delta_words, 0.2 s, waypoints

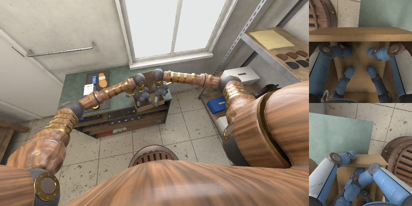R 57 787 522, 13 99 9, -41 14 -90, 108, tips 0 -29 186, -26 0 113, 0 98 179, -7 10 176. L -99 819 483, 1 100 -1, -90 1 43, 54, tips 0 35 178, 39 -3 178, -2 -38 179, -37 0 178. Base. Camera 840, 0 87 50, 100 0 0

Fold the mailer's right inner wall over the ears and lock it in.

R right 5 away 3 tipright 1 close 15t500506498i500500501m500500500r514487491 L left 2 down 11 near 2 tipaway 0 open 8t500504502i505504503m503497501r499500500 B500500500
